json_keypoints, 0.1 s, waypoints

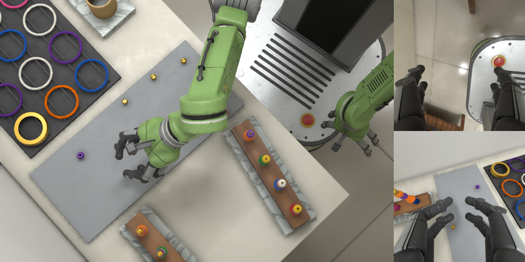R 573 -144 895, 55 -31 -77, -49 -87 0, 22, tips 18 -19 147, 18 19 147, -18 19 147, -18 -19 146. L 140 239 393, -2 20 -98, 0 -98 -20, 126, tips 18 74 147, 18 -74 147, -18 -74 147, -18 74 147. Base. Camera 589 38 2146, -11 -9 -99, -59 81 0
{"right": {"points": [506.7, -106.4, 987.2, 583.2, -125.8, 894.5, 562.6, -162.3, 894.6], "thumb": [18.4, -19.2, 147.0], "index": [18.4, 18.7, 146.6], "middle": [-18.4, 19.4, 147.1], "ring": [-18.4, -19.2, 146.2]}, "left": {"points": [141.8, 215.0, 510.2, 139.6, 168.0, 377.8, 139.5, 311.0, 407.6], "thumb": [18.4, 74.0, 146.6], "index": [18.4, -74.1, 146.5], "middle": [-18.4, -74.1, 146.5], "ring": [-18.4, 74.1, 146.5]}, "base": [0.0, 0.0, 0.000]}

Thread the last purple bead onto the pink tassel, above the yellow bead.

{"right": {"points": [556.7, -198.2, 957.3, 631.2, -224.8, 864.7, 606.9, -259.4, 864.7], "index": [18.4, 18.9, 146.6], "middle": [-18.4, 19.3, 147.1], "ring": [-18.4, -19.5, 146.2]}, "left": {"points": [141.9, 214.4, 510.2, 139.7, 167.4, 377.8, 139.6, 310.5, 407.7]}, "base": [0.2, -0.1, 0.000]}
